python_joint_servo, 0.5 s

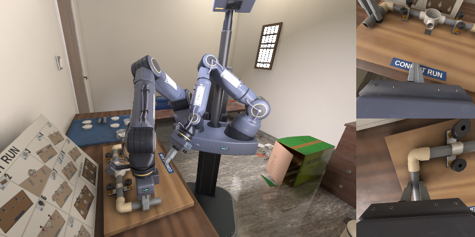R joints 6 54 11 72 -33 60 -101, 586 -206 39, -1 1 -100, -87 -50 0, 19. L joints -94 75 -43 115 -33 -24 70, 350 -201 35, 50 -46 -73, -67 -74 1, 0. Torso joints 533. Base. Camera 938 -38 478, -91 -19 -36, -22 98 4
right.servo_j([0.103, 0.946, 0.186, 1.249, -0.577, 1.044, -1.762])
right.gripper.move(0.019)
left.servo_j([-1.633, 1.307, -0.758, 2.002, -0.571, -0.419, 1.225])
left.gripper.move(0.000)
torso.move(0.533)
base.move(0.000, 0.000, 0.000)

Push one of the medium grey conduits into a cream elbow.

right.servo_j([0.105, 0.913, 0.197, 1.319, -0.606, 1.020, -1.820])
right.gripper.move(0.000)
left.servo_j([-1.604, 1.312, -0.725, 1.997, -0.606, -0.390, 1.231])
torso.move(0.531)
